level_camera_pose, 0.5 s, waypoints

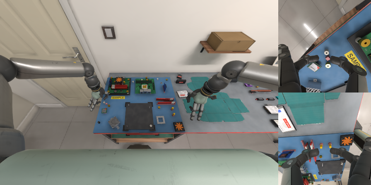R 337 560 299, -16 99 0, 1 0 -100, 26, tips 0 -23 129, 23 102 129, 0 21 131, -23 102 129. L -296 645 380, -3 100 -5, 70 6 71, 27, tips 0 23 129, 23 -99 133, 0 -22 131, -23 -102 130. Base. Head 0 54. Camera 692, 0 81 58, 100 0 0
R584640325484599500501500400026t500500500i500500500m500500500r500500500 L426661345497600495570506571027t500500500i500500500m500500500r500500500 B500500500 E500500

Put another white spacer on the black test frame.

L427669346496600497570505571027i500496496
